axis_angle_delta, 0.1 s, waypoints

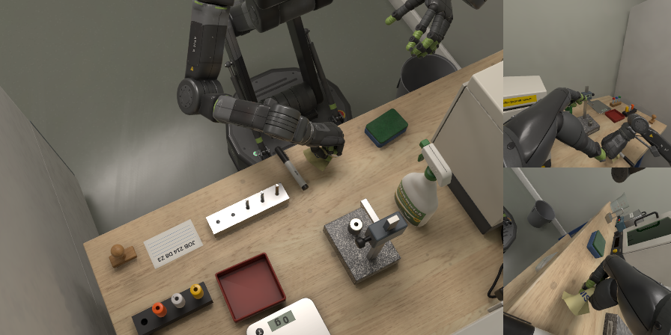R 477 -160 34, 34 3 -94, -7 100 1, 0, tips 6 44 120, 20 33 118, 6 46 63, -10 43 56, -22 42 50. L 423 15 354, 8 -78 -62, -91 20 -38, 96, tips 15 12 123, 21 -106 124, 4 -106 125, -13 -107 122, -28 -104 102. Camera 955 -555 1284, -39 15 -91, 44 90 -4

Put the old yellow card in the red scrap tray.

right position: 0.0 0.0 2.0; rotation: -0.09 0.69 -0.72 0.1; thumb: 1.1 0.5 -0.1; index: 0.1 -0.2 0.0; middle: 0.0 0.0 0.0; ring: 0.0 0.0 0.0; little: 0.1 0.0 0.0
left position: 0.0 0.0 0.0; rotation: -0.15 -0.97 0.21 0.1
